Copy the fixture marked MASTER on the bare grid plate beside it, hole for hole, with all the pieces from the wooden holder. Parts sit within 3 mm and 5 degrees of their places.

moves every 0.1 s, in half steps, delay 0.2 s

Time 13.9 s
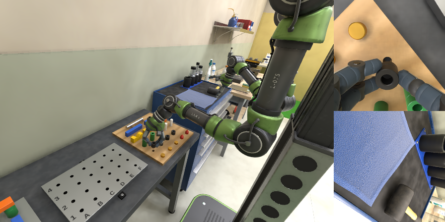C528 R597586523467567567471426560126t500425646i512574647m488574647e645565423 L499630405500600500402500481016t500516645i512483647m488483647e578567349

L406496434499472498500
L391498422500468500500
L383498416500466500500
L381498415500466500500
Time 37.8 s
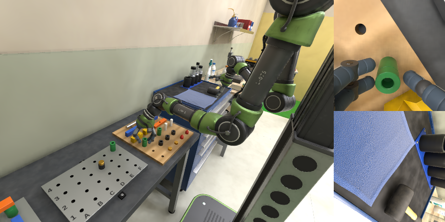C528 R597586523467567567471426560126t500425646i512574647m488574647e645565423 L487635414500600500404500473032t500525645i512476647m488476647e566567360

hold
Lt500496500i500505500m500504500
Lt500495500i500506500m500505500
Li500506500m500505500
Lt500495500i500506499m500505500
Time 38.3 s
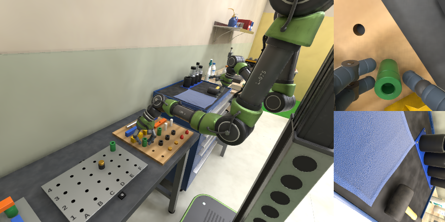C528 R597586523467567567471426560126t500425646i512574647m488574647e645565423 L487636414500600500404500473028t500523645i512478647m488478647e566567360

Lt500495500i500506499m500505500
Lt500501500i500501500m500505500
Lt500499500i500501500m500501500
Lt500494498i500504498m500503498
Lt500489496i500507497m500505497
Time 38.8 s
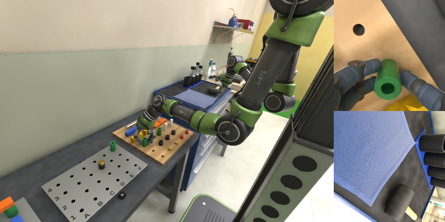C528 R597586523467567567471426560126t500425646i512574647m488574647e645565423 L487636414500600500404500473020t500520646i512483647m488483647e566567360

Lt500491497
Li500506498m500506498
hold
hold
L502486499
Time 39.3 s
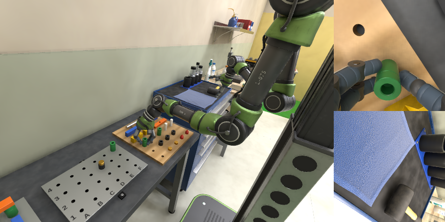C528 R597586523467567567471426560126t500425646i512574647m488574647e645565423 L487636414500600500404500473018t500518645i512483646m488483646e566567360

L502472499
L502448499
L499430498
L490426491500498500500
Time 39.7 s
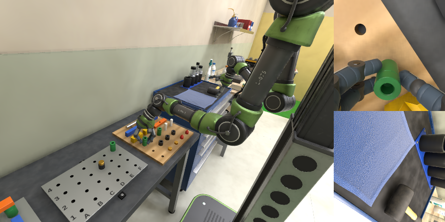C528 R597586523467567567471426560126t500425646i512574647m488574647e645565423 L487634414500600500404500473018t500518645i512483646m488483646e566567360

L478434480500494500500t500491497i500508498m500507498
L456456465499490498500t500490496m500508497
L432476448499486498500i500509497
L408492433499482498500
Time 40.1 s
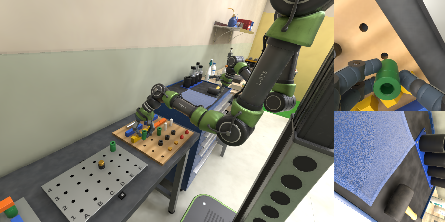C528 R597586523467567567471426560126t500425646i512574647m488574647e645565423 L485622412500600501404500471017t500518645i512483647m488483646e566567359

L395498419500478500500
L386498413502478499500
L386498411502476499500
L384498412502478499500
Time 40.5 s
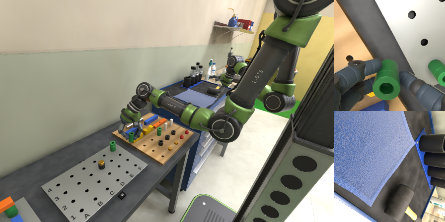C528 R597586524467567567471426560126t500425646i512574647m488574647e645565423 L469621401501600501408502461017t500517645i512483647m488483646e560566362

L386502413500476500500
L395512419500478500500
L409520429500480500500
L432522446500486500500
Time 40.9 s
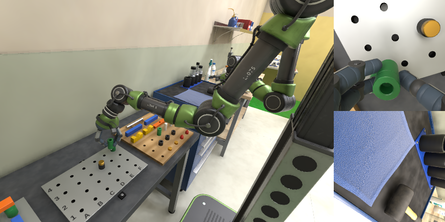C528 R597586523467567567471426560126t500425646i512574647m488574647e645565423 L449622386503600502414504449017t500517645i512483647m488483646e546563364

L456518465
L479510482498496501500
hold
hold
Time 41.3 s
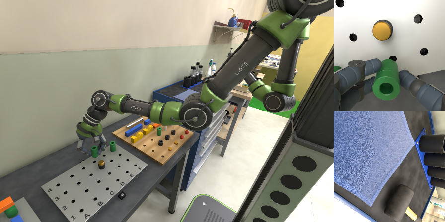C528 R596586523467567567471426560126t500425646i512574647m488574647e645564423 L437626377503600503418504442017t500517645i512483647m488483646e533558364

hold
L502498499501500502500
hold
hold
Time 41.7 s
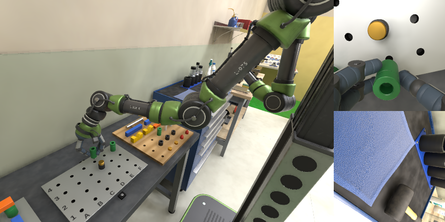C528 R597586523467567567471426560126t500425646i512574647m488574647e645564423 L436626377503600502419504442017t500517645i512483647m488483646e532558364

hold
L504504499
L504510499
L504516499
L502518499
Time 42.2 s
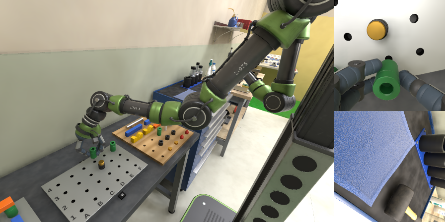C528 R597586523467567567471426560126t500425646i512574647m488574647e645564423 L436627377502600503419503442017t500517645i512483647m488483646e532558364

L502518499
L502518499
L503514501
L503514501
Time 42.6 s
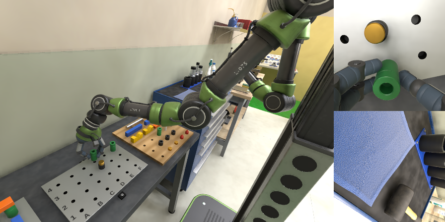C528 R597586523467567567471426560126t500425646i512574647m488574647e645564423 L437630377503600502419504442017t500517645i512483647m488483646e532558364

L503512501
L502512499
hold
hold
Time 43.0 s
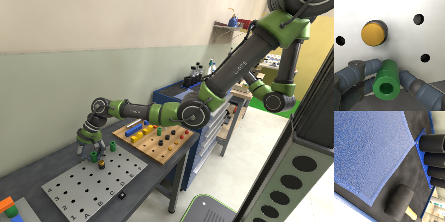C528 R597586523467567567471426560126t500425646i512574647m488574647e645564423 L437633377503600502419503442017t500517645i512483647m488483646e531557364

hold
Lt500493498i500507497m500506498
Lt500498499i500503499m500502499
L502498499t500501500i500499500m500499500
L502494499t500502500i500498500m500498500
L502484499t500503500i500497500m500497500
L502472499t500503500i500497500m500497500
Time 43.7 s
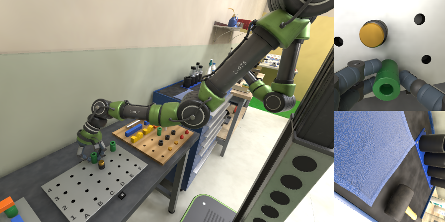C528 R597586523467567567471426560126t500425646i512574647m488574647e645564423 L437634377502600502419503442019t500519645i512483647m488482646e531557365

L504452501t500502500
L509438507500502500500i500497500m500498500
L523440522500506500500t500501500
L542454540500512500500
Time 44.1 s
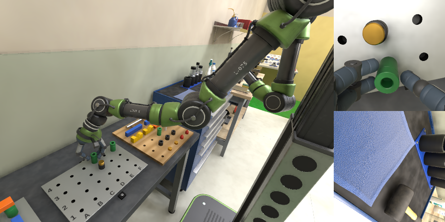C528 R597586523467567567471426560126t500425646i512574647m488574647e645565423 L437629377502600502419503442026t500522645i512479647m488479646e533558364

L567474563500518500500t500501500
L585486584500524500500
L599494598500528500500
L605498605500530500500
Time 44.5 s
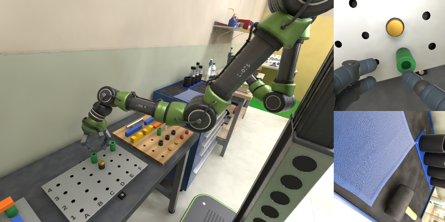C528 R597586523467567567471426560126t500425646i512574647m488574647e645565423 L442622383502600502416503447028t500523645i512477647m488478646e538561365

L606498607500530500500
L606500607500530500500
L606498607500530500500
L608500606500532500500
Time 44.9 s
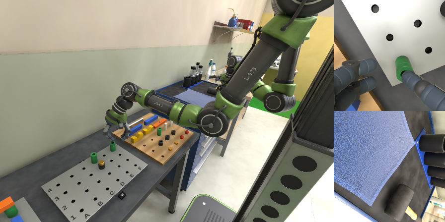C528 R597586523467567567471426560126t500425646i512574647m488574647e645565423 L460621400502600501408502462028t500523645i512477647m488478646e551564365

L608498606500532500500
L608498606500532500500
L606498607502530499500
L606500607502530499500
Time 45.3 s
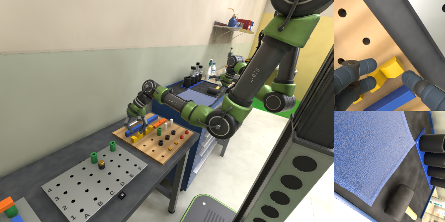C528 R597586523467567567471426560126t500425646i512574647m488574647e645565423 L478621418501600500402501479028t500523645i512477647m488478646e560566365

L605500605502530499500
L605502603500530500500
L598504597501528502500
L588510585503526501500
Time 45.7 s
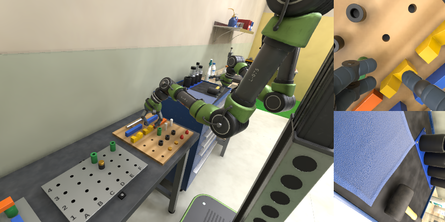C528 R597586523467567567471426560126t500425646i512574647m488574647e645565423 L496621437501600500400501497028t500523645i512477647m488478646e563566367

L565512564502520499500
L545512541502512499500
L523506522502506499500
hold
